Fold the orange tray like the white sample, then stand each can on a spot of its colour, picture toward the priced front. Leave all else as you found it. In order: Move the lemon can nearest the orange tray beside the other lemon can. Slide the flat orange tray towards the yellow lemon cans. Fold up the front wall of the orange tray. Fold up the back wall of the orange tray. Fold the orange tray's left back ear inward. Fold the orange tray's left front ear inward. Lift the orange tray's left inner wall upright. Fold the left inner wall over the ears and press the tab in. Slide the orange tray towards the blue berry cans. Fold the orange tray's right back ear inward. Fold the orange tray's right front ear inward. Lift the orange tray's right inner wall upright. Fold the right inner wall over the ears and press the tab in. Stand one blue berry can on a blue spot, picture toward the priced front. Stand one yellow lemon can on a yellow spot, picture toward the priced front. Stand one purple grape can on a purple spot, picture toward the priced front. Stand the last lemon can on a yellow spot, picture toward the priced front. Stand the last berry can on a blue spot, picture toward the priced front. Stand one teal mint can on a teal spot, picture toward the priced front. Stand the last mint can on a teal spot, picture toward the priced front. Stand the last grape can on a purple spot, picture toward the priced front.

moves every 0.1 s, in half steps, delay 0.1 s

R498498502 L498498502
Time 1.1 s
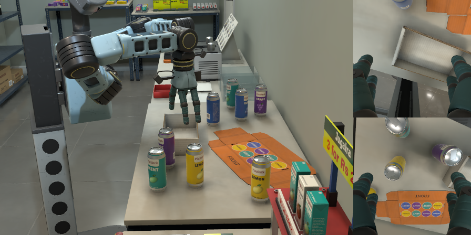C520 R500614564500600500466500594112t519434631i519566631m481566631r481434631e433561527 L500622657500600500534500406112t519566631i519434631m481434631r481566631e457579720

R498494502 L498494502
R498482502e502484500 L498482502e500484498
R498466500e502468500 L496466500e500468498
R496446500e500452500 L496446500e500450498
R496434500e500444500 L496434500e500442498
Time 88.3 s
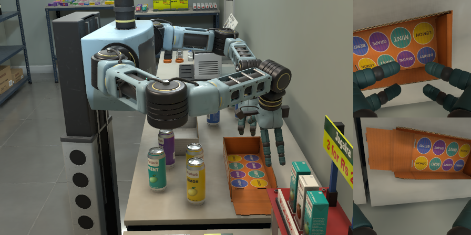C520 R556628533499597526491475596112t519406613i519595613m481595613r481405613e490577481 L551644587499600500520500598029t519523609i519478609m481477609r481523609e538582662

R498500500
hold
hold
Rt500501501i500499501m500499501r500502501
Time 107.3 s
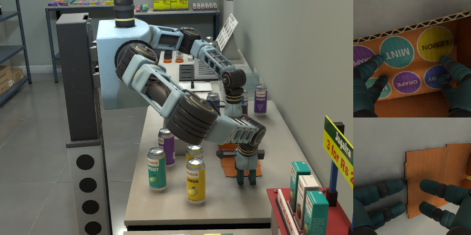C520 R546670566499589546499454589019t519482609i519517609m481518609r481483609e505590486 L545667640500600500522500597082t518548631i519450631m481452631r481548631e504588700

R500504520
R500502522 Lm500498501
R500496518r500499501 Li500502501
R501488514 Lm500497501r500499501
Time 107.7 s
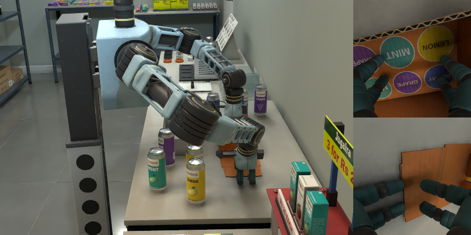C520 R546671568499589545499455589019t519482608i519518609m481518609r481483608e506590487 L545667640501600500523500597082t519549631i519450631m481453631r481547631e505588700

R501480514t500501501 Li500502501
R501472516 Li500503501
R500468518 Lt500497501m500496501
R500464522t500504499r500501499
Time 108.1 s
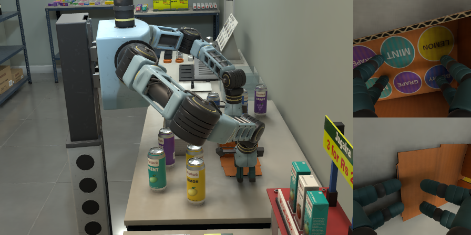C520 R546669569499589545499455589023t519479610i519518609m481518609r481481610e506590487 L545667640501600500523500597082t519549631i519451631m481453631r481547631e504588700

R500462528504500500500t500503498i500499500m500499499r500503498 Lm500495500
R499462534508500501500t500505497i500496498m500496498r500506497
R500462542510502499500r500506497 Lt500496500i500503500m500494500
R500464548512502499500 L496530504r500500499
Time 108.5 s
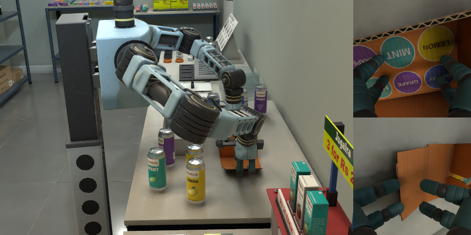C520 R546663570499589546499454589022t519478609i519517608m481517608r481481609e506588486 L545667640501600500523500597082t519549631i519451631m481454631r481547631e504588700

R500470552514500499500t500503499i500498499m500498499 Lt500496500i500504500r500501500
R499476556514500501500t500502500i500498499m500497499r500503500 Lt500496501m500494500r500501500
R500486546512500501500t500502500i500498499r500503499
R499494532t500501501i500499500m500499500r500501500 Lt500495501i500505501m500494500
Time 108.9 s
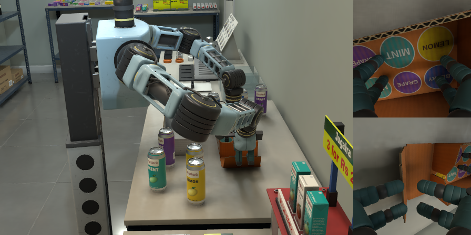C520 R545657577499586551499449586014t519483607i519513607m481513607r481486607e508588487 L545667640501600500523500597082t519549631i519451631m481453631r481547631e504588700

Rt500500501i500500501r500499501 Lm500494500
Rt500499502i500501502m500501501r500499502 Lr500502500
Rr500498502 Lm500494500r500503500
Ri500501501m500502501r500498502
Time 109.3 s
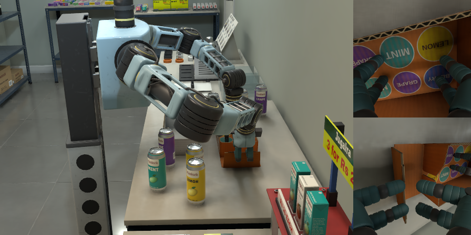C520 R545656581499584554499446584013t519484608i519513608m481513607r481487606e509589488 L545667640501600500523500597081t519548631i519451631m481452631r481546631e504588700

R502502504t500499501i500501501m500502501 Li500506501
R501500512504500500500r500498502 Lr500504500
R502498522508500501500i500501501m500501501
R501498530510500501500 Lm500493500
R501500534i500501500 Li500506501r500505500
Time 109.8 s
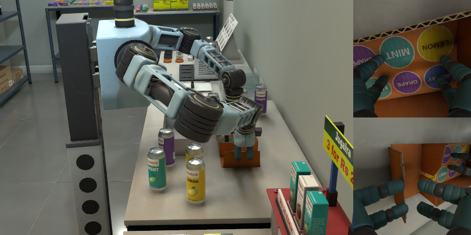C520 R545655582499583556499444583015t519483608i519514609m481514608r481487607e509589488 L545667640501600500523500597081t519549631i519451631m481453631r481547631e504588700

R502510524502500500500 Li500507501
R501526512494500500500r500498502
R502542498486500499500e517506515 Lt500495501
R503556490480500500500i500503500m500503500r500494503 Lr500505500
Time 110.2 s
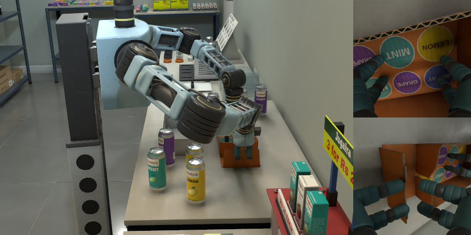C520 R545657585499582557499443582016t519483609i519515609m481515609r481490605e510591490 L545667640501600500523500597081t519549631i519451631m481453631r481547631e504588700

R501564488478500500500t500499500r500489506 Lt500494501
R501558490482500500500r500490504 Li500507501r500505500
R500540496r500493503 Lm500492499
Li500508501
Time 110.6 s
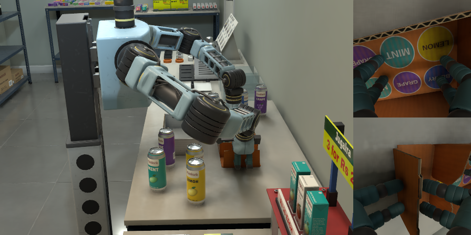C520 R545666583499588548499452588019t519482609i519518609m481517609r481480609e513592493 L545667640501600500523500597081t518549631i519451631m481453631r481548631e504588700

Rr500501500 Lt501494501
R502502502498500500500t500500501r500503499 Lm500499500
Lm500504501
Rr500502499 Lt500492502m500506501
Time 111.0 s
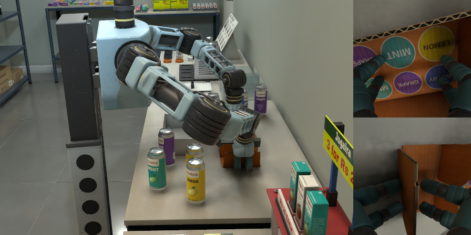C520 R545667583499588547499453588020t519481609i519518609m481517609r481480610e513593494 L545667639500600500523500597081t519550631i519452631m481446631r481549631e505588700

Rr500502499 Lt500492501
Rt500501500 L502502504i500506502m500505500r500502500
Rr500502499 Lm500506500
Lm500506500r500499500
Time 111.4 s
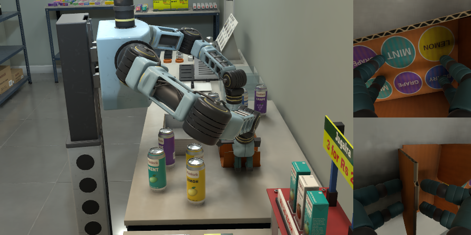C520 R546667583499589546499454589020t519482609i519518609m481517609r481481609e513593494 L545667639499600500523500597079t519548631i519452631m481449631r481551631e505588700

Rr500502500 Lr500498500
Li500504501m500500501r500497500
Lt500499500m500499500
R498502500 L496512502r500498500
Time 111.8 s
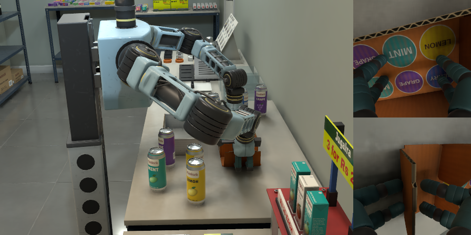C520 R546667583499589546499454589019t519482609i519518609m481518609r481482609e513593493 L546667640500600500523500597071t519543632i519455632m481453631r481550631e505588700

R496506500 L494524503500500498500t500501500i500501500m500499500
R496508500498500500500 L492530503t500502500i500499500
R498508504 Lt500503500
R499502508 L494530505t500504500i500498500
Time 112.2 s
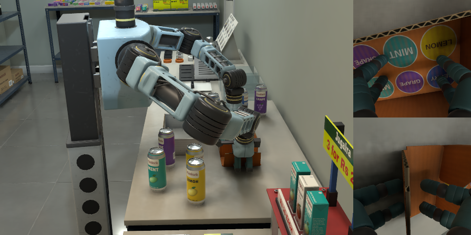C520 R545668583499589546499454589019t519482609i519518609m481518609r481482609e513593493 L546667639500600500523500597071t519544631i519456631m481452631r481549631e505588700

R499490512 Lt500504500i500496500
R499478514
R499468516 Lt500505500i500494501
R500462520496500500500 Li500493501
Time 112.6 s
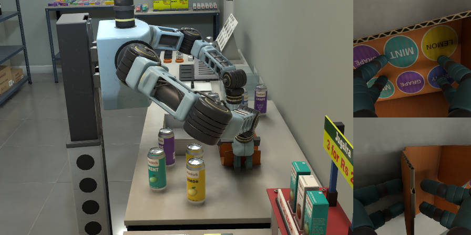C520 R545666584499589546499454589019t519482609i519518609m481518609r481482609e514593494 L546667639500600500523500597072t519545631i519457631m481452631r481548631e505588700

R500458524492500499500 Lt500506500i500492501
R499458530484500499500t500500499r500500499 Lt500507500i500491501m500501500
R499458536476500500500 Li500490500
R500460542472500500500 Lt500508500i500489500
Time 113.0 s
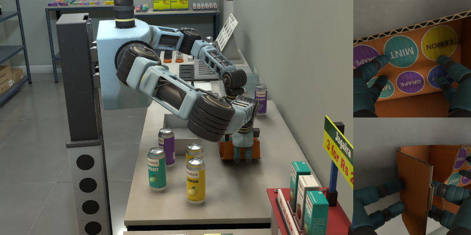C520 R545661586500591541499459591020t519482609i519518609m481518609r481482609e516592495 L546667639500600500523500597072t519545631i519457631m481452631r481548631e505588700

R500462546470500499500 Lt500508500i500488500
R500468550470500499500 Lt500508500i500487500
R499474554470500499500t500501500 Lt500508500
R500482548474500500500r500502500 Li500486500
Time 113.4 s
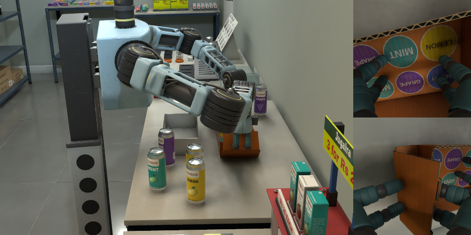C520 R545655592499596527499473596020t519482609i519518609m481518609r481481609e524591504 L546667639500600500522500597075t519547631i519456631m481452631r481548631e505588700

R499490536482500499500 Li500485500
Li500484500
hold
R500500504 Li500484499
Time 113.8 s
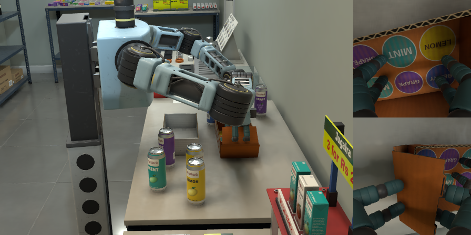C520 R545653597500598518499482598019t519482609i519518609m481518609r481482609e529590513 L546667640500600499523501597082t519552631i519454632m481452631r481546631e505588700

Lt500501500r500503501
Rt500500501 Lt500499500r500504501
R501496482506500500500 Lt500498500i500485498
R504488446516500501500 Lt500497500r500504501
R507468420530500502500 Lt500496500r500505501
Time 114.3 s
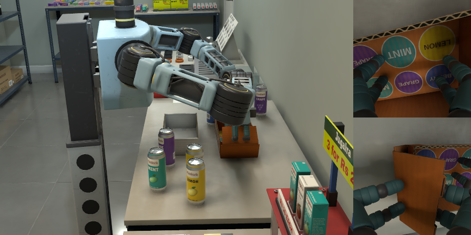C520 R545653597500598518499482598019t519482609i519518609m481518609r481483609e529590513 L546667640500600499523501597085t519553631i519451632m481452631r481546631e504588700

R505440412544500502500 Lt500496500i500491498
R505430418552500502500r500499500 Lt500495500i500497499r500506500
R503440420558500501500 Li500502500m500499501
R502478426560500501500 Lt500495501i500505501r500505501
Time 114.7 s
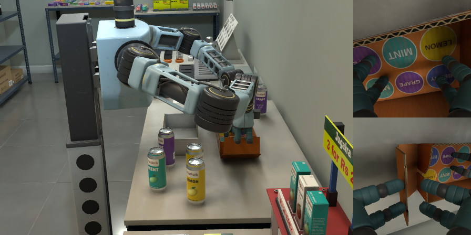C520 R546646585499593537499463593019t519482609i519518609m481518609r481483609e517587495 L545667640502600500523499597096t519551631i519440630m481454630r481547631e504588700

R503522434560500501500 Lt500494501i500507501m500497502
R506564454552502500500 Li500508501
R507596485538502501500 Lt500494501i500509501r500505500
R504594504 Lt500494501i500508501m500496501
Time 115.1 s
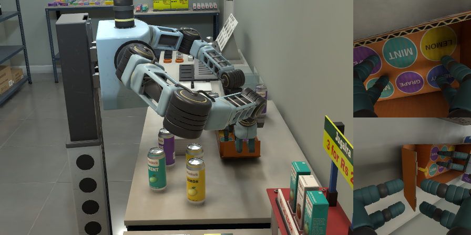C520 R545646575498577564499436577019t519482609i519518609m481518609r481482609e501585482 L545667639502600500523499597089t519550631i519445630m481454631r481548632e504588700

R503568512510502499500 Li500508501
Li500508501m500495501
R500512504
Lt500494501i500508501m500495501
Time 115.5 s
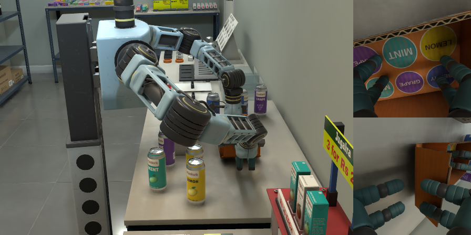C520 R546657576499570571499429570019t519482609i519518609m481518609r481482609e501589483 L545667640502600500523500597084t519549631i519449631m481454631r481547632e504588700

Li500508500r500506499
Lm500494500
R501504514
R501510536 Li500505501r500498500
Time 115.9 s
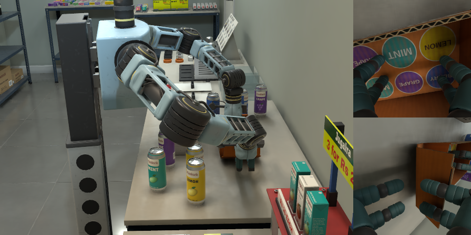C520 R546658576499570571499429570019t519482609i519518609m481518609r481482609e501589483 L545667640501600500523500597079t518548631i519453631m481453631r481551631e504588700

R498508554 Lm500495500r500496500
R495498564 Li500504501
R488486569 Li500503501m500494500
R482474577e536506527
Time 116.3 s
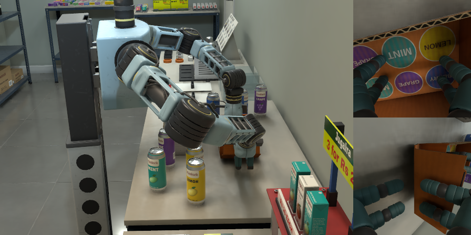C520 R545659582499570571499429570019t519482609i519518609m481518609r481482609e504592486 L545667640501600500523500597078t518548631i519454631m481452631r481549631e504588700

R477474584 Lt501495501
R473480588i500501501m500501501 Li500502501
R475490578494500500500
R479498554484500501500
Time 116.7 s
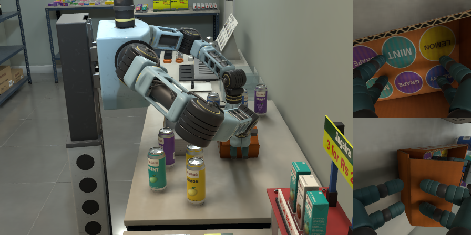C520 R543655594499570571499429570019t519482609i519517608m481517608r481482609e510593490 L546667640501600500523500597078t518548631i519454631m481452631r481549631e504588700

R485502533474500500500i500501501 Li500502501
R490504519468500499500 Li500501501
R493506511462500499500m500501501 Lm500494500
R495506508460500499500 Lt501496501
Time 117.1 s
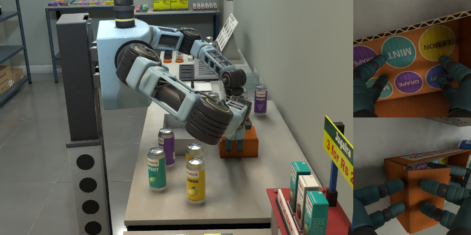C520 R540655601499577563500437577020t519482609i519518609m481518609r481482609e516594496 L546667640500600500523500597078t519547631i519453631m481452631r481549631e504588700

R496506504456500498500
R496508504454500498500e541504558 Li500500501
R496508502456500498500e529528561
R498508502460500499500e513550555
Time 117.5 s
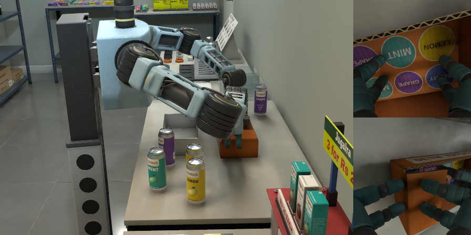C520 R539656601499589545499455589020t519482609i519518609m481518609r481482609e522594503 L546667640500600500523500597078t519547631i519453631m481452631r481549631e504588700

R500510500466500499500e502564552
R500510500468500499500e498564552 Lt501497501i500500501
R506512499462498517500e510550571
R512512499450494548500i500500501
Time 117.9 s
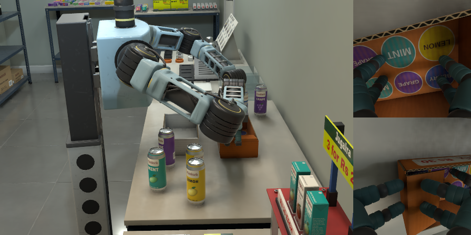C520 R539657601500596526499474596020t519482609i519518609m481518609r481482609e524602511 L546667640500600500523500597078t519547631i519453631m481452631r481549631e504588700

R510508499449490580500 Lt501498501i500499501
R498502500464488599500i500499500
R484496499483490609500 Lt501498502m500496499
R476494498495494608500t500500499i500500499m500500501e512498593 Li500498501
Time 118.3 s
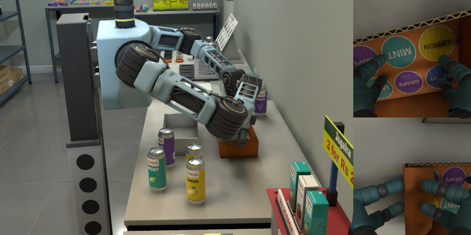C520 R540659600468595502499498600020t519482610i519518610m481519609r481482609e528605528 L546667640500600500523500597078t519547631i519453631m481450631r481549631e504588700

R478494496500498590500e510492577 Lm500498499
R486496499501500558500e508488551 Lm500503500
Rm500498500 L494530501i500497501
Lt500498500m500504500
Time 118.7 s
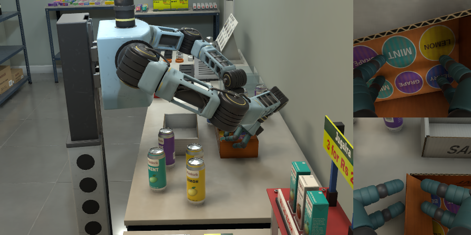C520 R535657599426568499497499600020t519482609i519518609m481520610r481482609e530605541 L546667640500600500523500597078t519548632i519454631m481448631r481549631e505588700

Rm500497499 Li500496500
hold
R500502498m500497499
Rt500505500i500495500m500499499r500505500 Li500495501
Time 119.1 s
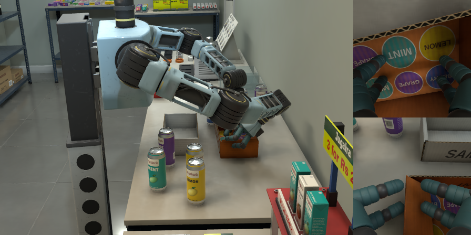C520 R535657599423564499498498600020t519482609i519518609m481519610r481482609e531604542 L546667640500600500523500597078t518548631i519454631m481451631r481549631e505588700

hold
Rt500505500i500495500r500505500 Li500494501m500501501
Rt500505500i500495500m500499499r500499500
Rt500505500i500495500
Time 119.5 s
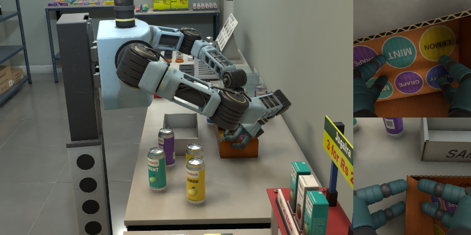C520 R535657599424564499498498600009t519488609i519513609m481521610r481485610e531604542 L546667640500600500523500597078t518548631i519454631m481452631r481549631e505588700

Rt500505500i500495500
Rt500505500i500495500 Li500493500
Rt500504500i500495500
Rt500500499i500499499m500498499r500502499 Li500492500
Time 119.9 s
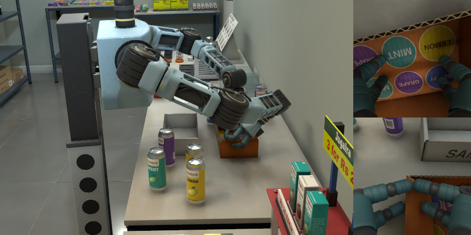C520 R535657599424564499498498600000t519494609i519508609m481520609r481483609e531604542 L546667640500600500523500597078t518548631i519454631m481452631r481549631e505588700

Rt500500499i500499498m500497498r500503498 Lt501498500
Lm500501500
Rt500502498i500497497m500495497r500505497 Li500492500
Rm500494497 Lt501499501i500491500
Rt500501500i500499499m500497499r500502499
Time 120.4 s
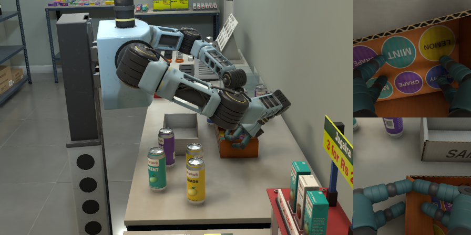C520 R535657599424564499498498600000t519494608i519507608m481520609r481485608e531604542 L546667640500600500523500597078t519547631i519453631m481451631r481549631e504588700

Rt500500501 Lr500499501
hold
Ri500499500 Li500490500m500502500
Rt500500499
Lt501500501
Ri500499499 Lm500501500
Rt500502499i500497498m500496498r500503498 Li500489500m500499500
Rt500504497i500493495m500492495r500508495 Lm500499500
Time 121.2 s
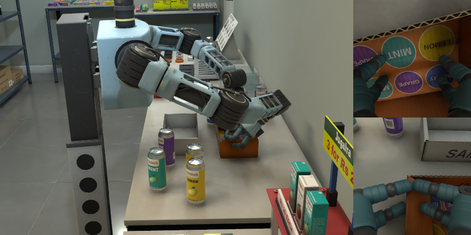C520 R535657599424564499498498600000t519493608i519507608m481519609r481485609e531604541 L546667640500600500523500597078t519548631i519453631m481453631r481549631e505588700

Rt500505497i500493495m500491495
Rt500501500i500498499m500497499r500503499 Lr500498500
Rt500500501i500501500m500502501r500499500 Li500488499
Rt500499500
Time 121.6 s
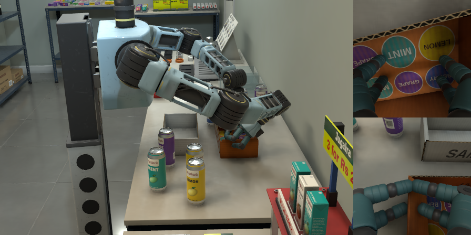C520 R535657599424564499498498600000t519494608i519506608m481515607r481487608e530604541 L546667640500600500523500597078t519547631i519453632m481452631r481548631e505588700

Lt501501500
R500502498
R500504498t500502499i500497498m500498499r500503498e506492502 Li500487499
R500506498498502502500t500505497i500493495m500493497r500508495e504490500
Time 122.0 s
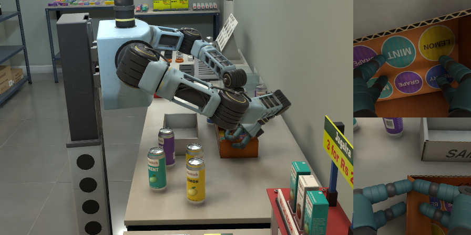C520 R535657599424565499498498600000t519493608i519507608m481517607r481485609e531604541 L546667640500600500523500597078t519547631i519453631m481452631r481548631e505588700

R500506498494504501500t500507495i500490492m500490494r500511492e506488502
R500506498492506501500t500503498i500495497m500495498r500505497 Li500487498
R500506498490508499500t500499501i500501501m500501501r500499501e506488500 Lt500502500
R500508498488510499500t500498501i500502501r500498501
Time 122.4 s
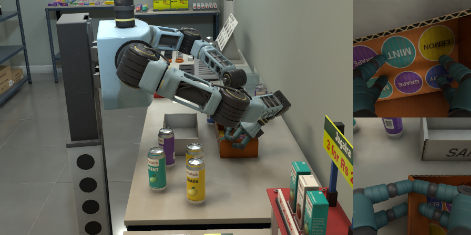C520 R535657599423564499499500600000t519495607i519506607m481516607r481488607e531603542 L546667640500600500523500597078t519547631i519453631m481452631r481548631e505588700

R500510498486512501500t500501499i500497498m500497499r500502499 Li500494499
R500512498484512501500t500504497i500492494m500491495r500507495 Li500506501
R500512498486512501500t500505496i500491492m500490494r500508494 Li500510501
R502514498486510501500t500505497i500491493 Lm500498502
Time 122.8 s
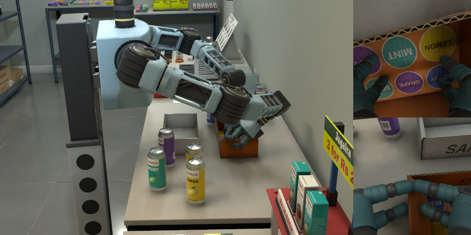C520 R535658599423564499505506600000t519494607i519506607m481517607r481489607e532601542 L545667640501600500523499597090t518549631i519442630m481453630r481549631e505588700

R502514498488510501500i500492494r500506496 Lt501500501i500509501
R502516498490508501500 Li500509501r500497501
R502516498 Li500508501
R502520498 Li500507501m500497501
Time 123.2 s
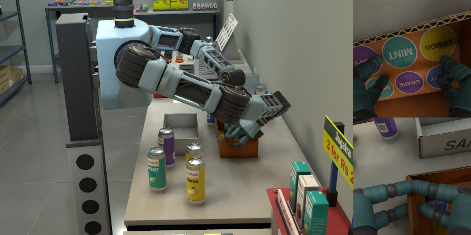C520 R535658599423564499509512599000t519495606i519506606m481516607r481490605e532601542 L545667640501600500523500597083t518549631i519449631m481454631r481548631e504588700

R502522498 Li500507501m500496501
R502526496
R502528496 Lt501498502m500495501
R504530496 Lt501498501r500497500
